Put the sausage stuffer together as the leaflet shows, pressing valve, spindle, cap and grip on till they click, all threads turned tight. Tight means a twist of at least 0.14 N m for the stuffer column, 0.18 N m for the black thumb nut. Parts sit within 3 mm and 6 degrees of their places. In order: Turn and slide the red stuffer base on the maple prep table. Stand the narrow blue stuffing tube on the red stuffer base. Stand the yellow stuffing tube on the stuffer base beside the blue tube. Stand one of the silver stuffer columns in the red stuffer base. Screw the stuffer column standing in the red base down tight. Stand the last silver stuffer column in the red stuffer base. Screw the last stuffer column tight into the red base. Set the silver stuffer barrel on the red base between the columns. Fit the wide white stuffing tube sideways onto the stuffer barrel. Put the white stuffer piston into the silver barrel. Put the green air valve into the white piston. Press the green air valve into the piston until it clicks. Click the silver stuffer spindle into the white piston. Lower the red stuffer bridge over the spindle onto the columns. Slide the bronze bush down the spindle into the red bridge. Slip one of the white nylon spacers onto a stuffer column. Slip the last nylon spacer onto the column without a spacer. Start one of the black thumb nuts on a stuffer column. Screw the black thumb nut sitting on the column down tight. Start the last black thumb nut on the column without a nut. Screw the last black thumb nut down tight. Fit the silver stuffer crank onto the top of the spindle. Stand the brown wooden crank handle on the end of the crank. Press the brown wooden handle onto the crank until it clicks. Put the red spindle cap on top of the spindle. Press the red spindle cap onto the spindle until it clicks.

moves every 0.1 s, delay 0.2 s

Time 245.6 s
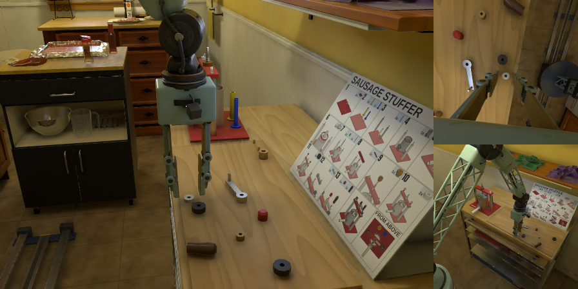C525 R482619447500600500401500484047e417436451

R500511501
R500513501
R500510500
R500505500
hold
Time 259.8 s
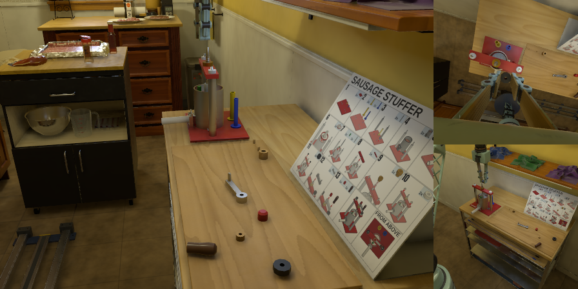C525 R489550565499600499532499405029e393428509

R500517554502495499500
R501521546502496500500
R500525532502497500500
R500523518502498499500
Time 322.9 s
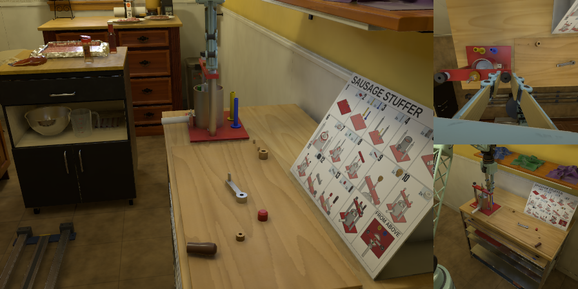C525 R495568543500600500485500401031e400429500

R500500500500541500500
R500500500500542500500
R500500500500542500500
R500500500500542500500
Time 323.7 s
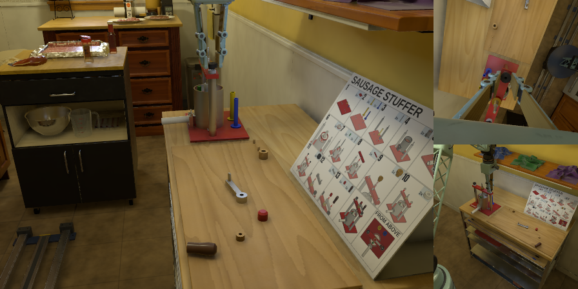C525 R496568543500600500400500491031e400429500

R500500500500542500500
R500500500500542500500
R500500500500542500500
R500500500500542500500
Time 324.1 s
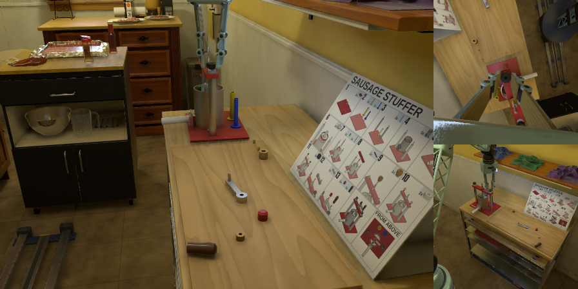C525 R496568543500600500410500544031e400429500

R500500500500542500500
R500500500500542500500
R500500500500541500500
R500500500500542500500
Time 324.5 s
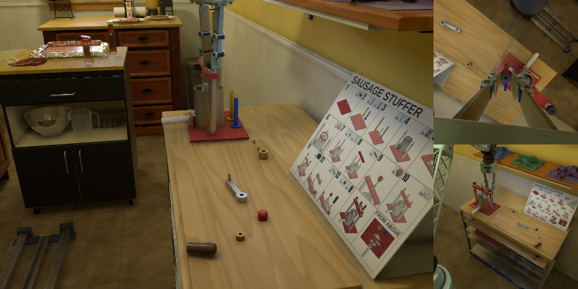C525 R496568543500600500453500588031e400429500

R500500500500542499500
R500500500500542500500
R500500500500542500500
R500500500500542500500
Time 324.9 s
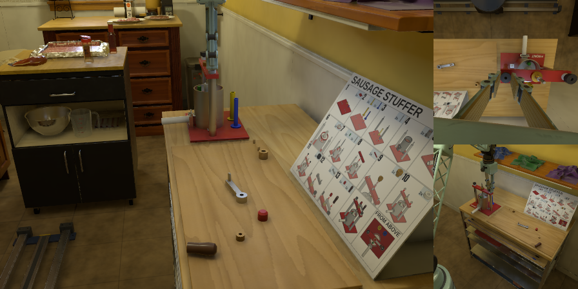C525 R496568543500600500521500598031e400429500

R500500500500542500500
R500500500500542500500
R500500500500542500500
R500500500500542500500
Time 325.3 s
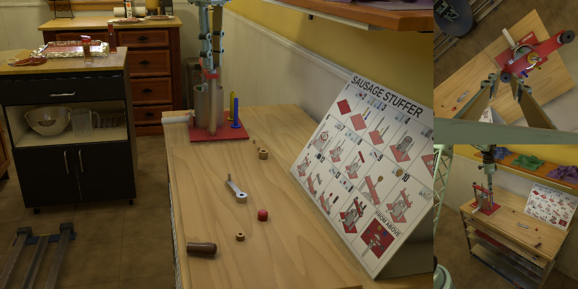C525 R496568543500600500569500572031e400429500

R500500500500542500500
R500500500500542500500
R500500500500542500500
R500500500500541500500
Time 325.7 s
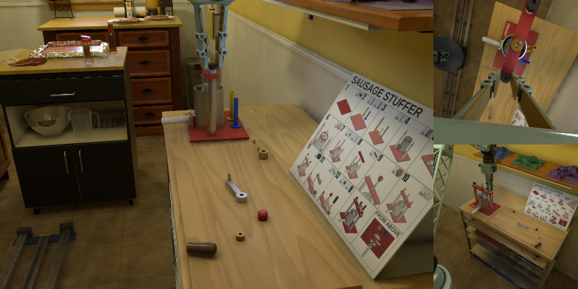C525 R496568543500600500599500510031e400429500

R500500501500542500500
R500500501500542499500
R500500500501541499500
R500500500501537500500
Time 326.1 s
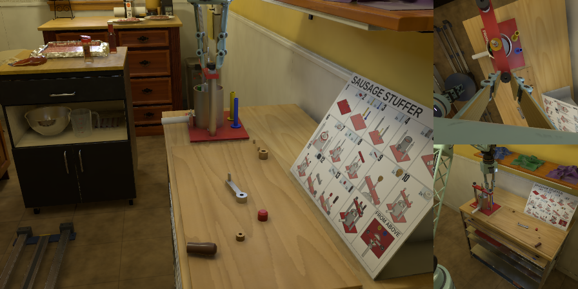C525 R496568543500600499590500457031e400430500

R500500500500530500510
R500500501500517500509
R500500500500506500500
hold
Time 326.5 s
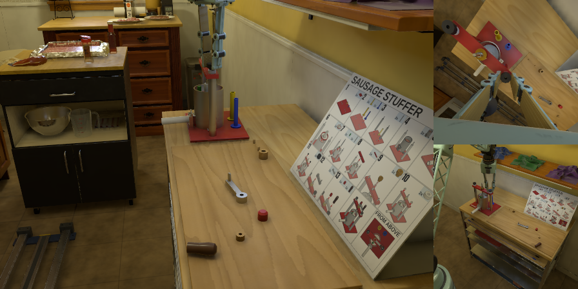C525 R495568543500600500564500423032e400429500

R500500500
hold
hold
R500500500500488500500
R500500500500475500500
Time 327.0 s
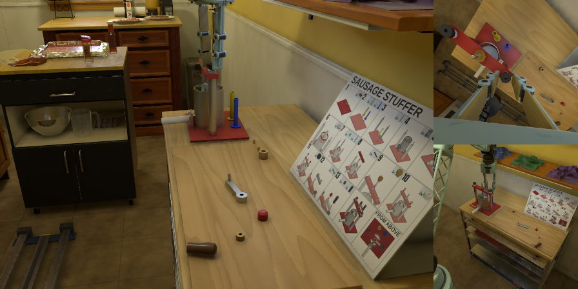C525 R496568543500600500565500424040e400429500

R500500500500465500500
R500500500500460500500
R500500500500458500500
R500500500500458500500
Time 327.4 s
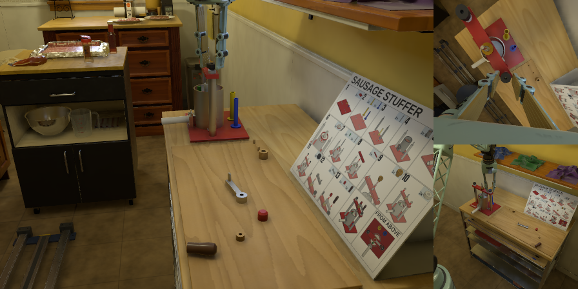C525 R496568543500600500592500460040e400429500

R500500500500458500500
R500500500500458500500
R500500500500458500500
R500500500500458500500
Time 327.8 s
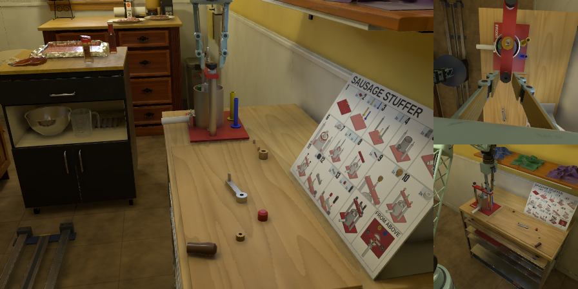C525 R496568543500600500598500521040e400429500

R500500500500459500500
R500500500500459500500
R500500500499458500500
R500500500499458500500
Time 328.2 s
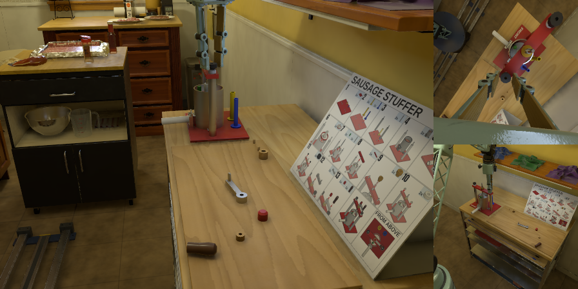C525 R496568543500600500561500579040e400429500

R500500500500458500500
R500500500500458500500
R500500500500458500500
R500500501500458500500
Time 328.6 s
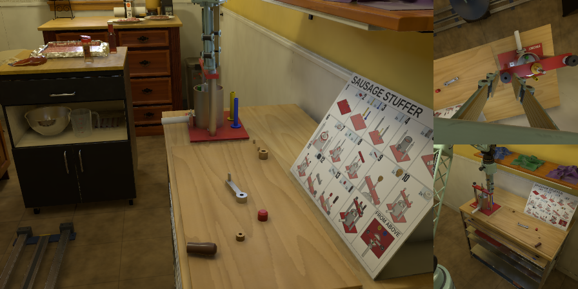C525 R496568543500600500510500599040e400429500

R500500500500458500500
R500500500500459500500
R500500500499459500500
R500500500499458500500
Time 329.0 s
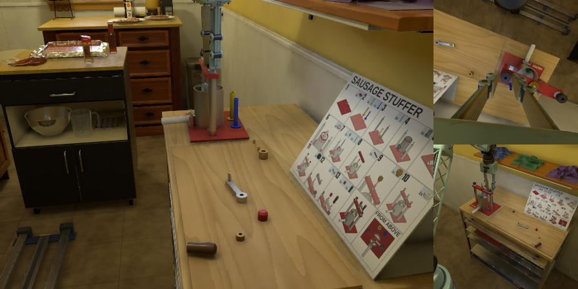C525 R495568543500600500450500587040e400429500

R500500500500458500500
R500500499500458500500
R500500500500458500500
R500500501500458500500
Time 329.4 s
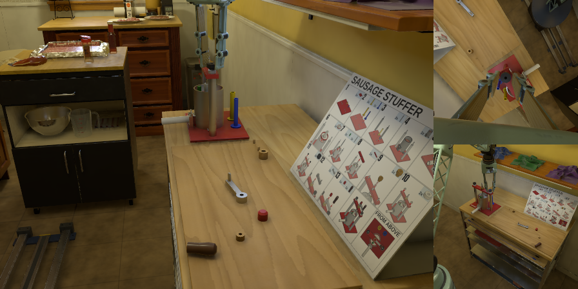C525 R496568543500600500409500541040e400429500

R500500500500458500500
R500500499500458500500
R500500500500458500500
R500500500500459500500
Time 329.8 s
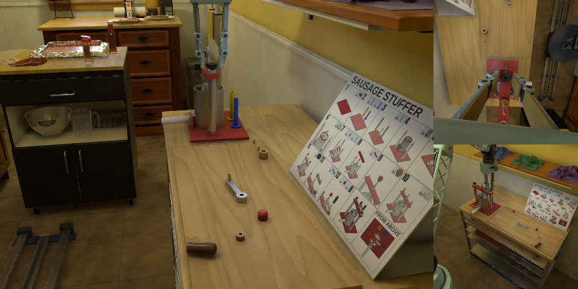C525 R495568543500600500402500480040e400429500

R500500500499459500500
R500500500499458500500
R500500501500458500500
R500500500500458500500
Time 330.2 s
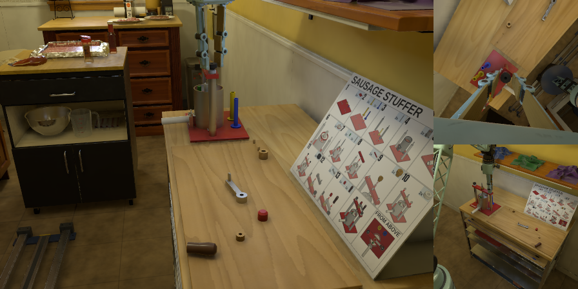C525 R496568543500600500432500426040e400429500

R500500499500458500500
R500500500500459500500
R500500500500463500500
R500500500500470500500
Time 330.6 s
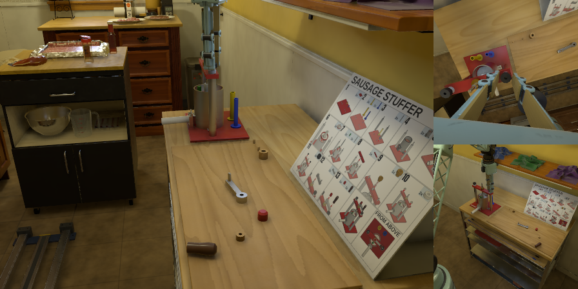C525 R496568543500600500488500401040e400429500

R500500500500483500500
hold
R500500500500500500500
R500500500500500500460
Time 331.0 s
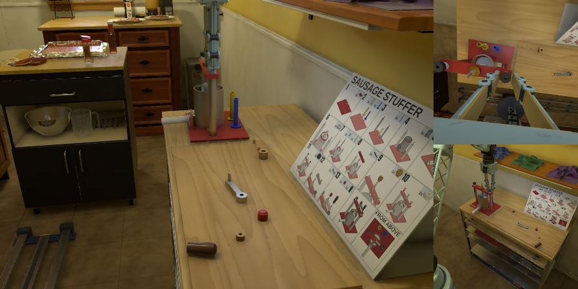C525 R495568543500600500516500401040e400429500

hold
R500500500
hold
hold
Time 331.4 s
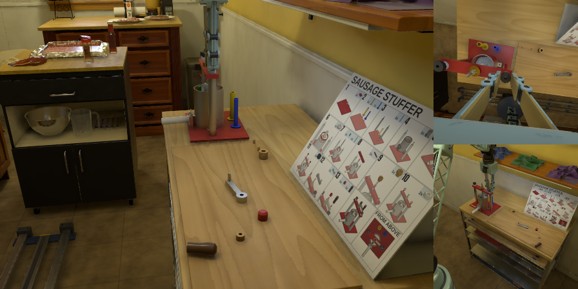C525 R495568543500600500517500401030e400429500

hold
R500500500500512500500
R500500500500526500500
R500500500500535500500
R500500500500539500500
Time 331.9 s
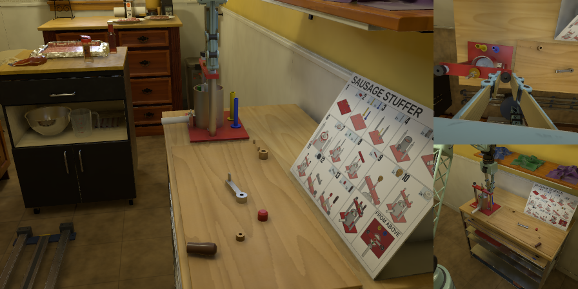C525 R495568543500600500492500400030e400429500

R500500500500541500500
R500500500500542500500
R500500500500542500500
R500500500500542500500
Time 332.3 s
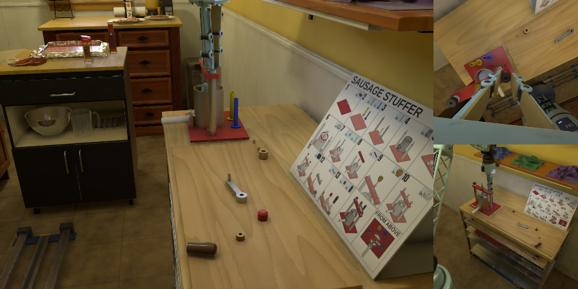C525 R496568543500600500442500419030e400429500

R500500500500542500500
R500500500500542500500
R500500500501542500500
R500500500501542500500
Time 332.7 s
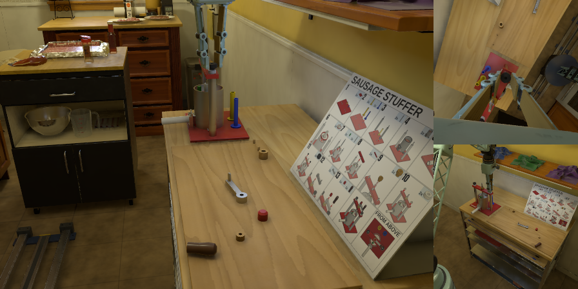C525 R496568543500600500403500475030e400430500

R500500500500542500500
R500500500500542500500
R500500500500542500500
R500500500500542500500
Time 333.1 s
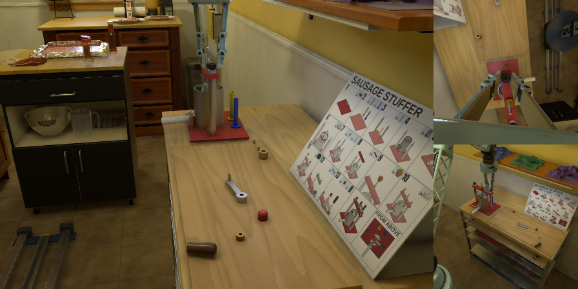C525 R496568543500600500407500537030e400429500

R500500500500542500500
R500500500500542500500
R500500500500542500500
R500500500500542500500
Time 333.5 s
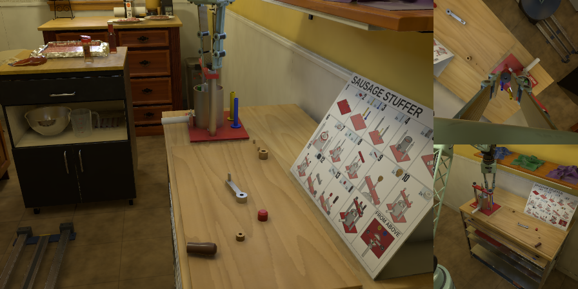C525 R496568543500600500440500580030e400429500

R500500500500542500500
R500500500500542500500
R500500500500542500500
R500500500500541500500
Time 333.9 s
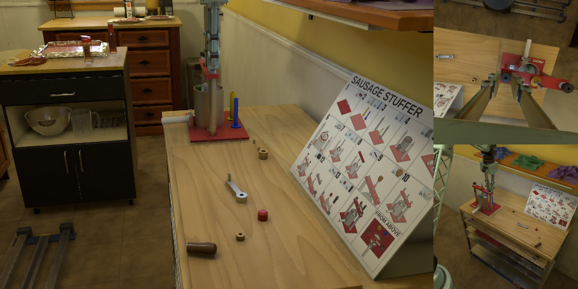C525 R496568543500600500506500600030e400430500

R500500500500541500500
R500500500500542500500
R500500500500542500500
R500500500500542500500
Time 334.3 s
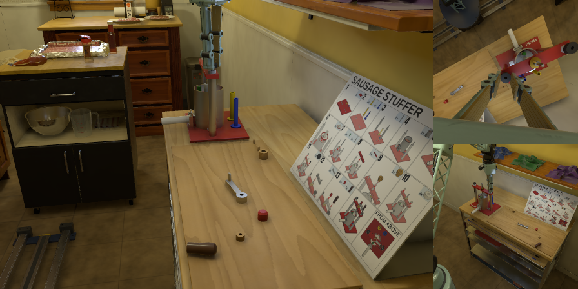C525 R496568543500600500557500582030e400430500

R500500500500542500500
R500500500500542500500
R500500500500542500500
R500500500500542500500
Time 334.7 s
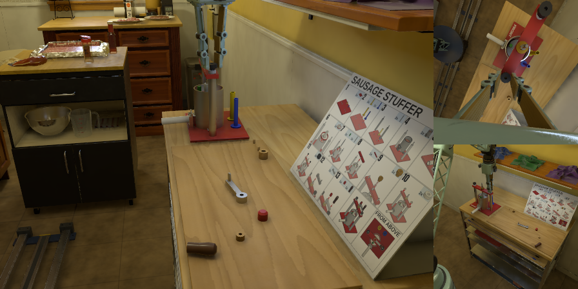C525 R496568543500600500597500526030e400430500

R500500500500542500500
R500500500500542500500
R500500500500542499500
R500500500500541499500
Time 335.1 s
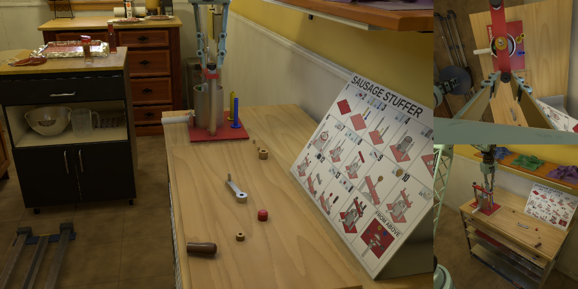C525 R496569543500600500596500472030e400430500

R500500500500537500500
R500500500500530500510
R500500500500517500500
R500500500500506500500
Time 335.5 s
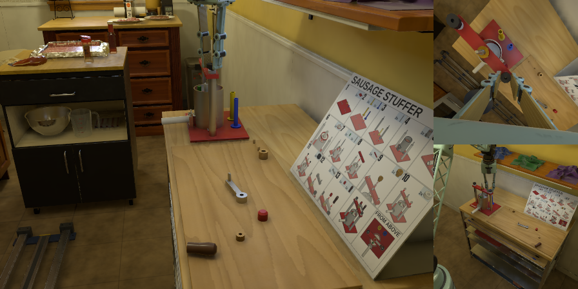C525 R495569543500600500565500424038e400430500

hold
hold
hold
R500500500500488500500
R500500500500475500500
